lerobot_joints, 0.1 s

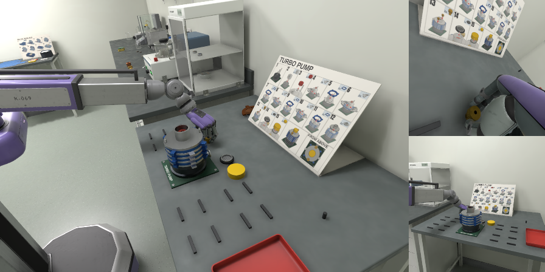R joints 20 80 187 -29 -54 53, 738 -309 25, 0 1 -100, 49 -87 0, 21, tips 15 29 122, 24 65 123, 6 65 123, -8 32 78, -18 32 71. Torso joints 689. Base. Camera 359 -954 516, 41 73 -54, 83 -55 -11
{"j1.pos": 19.6, "j2.pos": 80.3, "j3.pos": 186.9, "j4.pos": -28.8, "j5.pos": -54.5, "j6.pos": 52.8, "grip.pos": 22, "thumb_x.pos": 15.1, "thumb_y.pos": 29.1, "thumb_z.pos": 122.2, "index_x.pos": 23.8, "index_y.pos": 64.7, "index_z.pos": 123.2, "middle_x.pos": 6.0, "middle_y.pos": 65.1, "middle_z.pos": 122.8, "ring_x.pos": -8.3, "ring_y.pos": 31.6, "ring_z.pos": 78.3, "little_x.pos": -18.5, "little_y.pos": 32.0, "little_z.pos": 70.8, "t1.pos": 688.7, "forward.pos": 0.0, "left.pos": 0.0, "turn_left.pos": 0.0}

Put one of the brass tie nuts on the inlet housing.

{"j1.pos": 19.6, "j2.pos": 80.3, "j3.pos": 186.9, "j4.pos": -28.8, "j5.pos": -54.5, "j6.pos": 52.8, "grip.pos": 4, "thumb_x.pos": 16.1, "thumb_y.pos": 37.1, "thumb_z.pos": 120.2, "index_x.pos": 22.8, "index_y.pos": 59.7, "index_z.pos": 122.2, "middle_x.pos": 6.0, "middle_y.pos": 62.1, "middle_z.pos": 121.8, "ring_x.pos": -8.3, "ring_y.pos": 30.6, "ring_z.pos": 77.3, "little_x.pos": -17.5, "little_y.pos": 32.0, "little_z.pos": 69.8, "t1.pos": 688.8, "forward.pos": 0.0, "left.pos": 0.1, "turn_left.pos": 0.0}
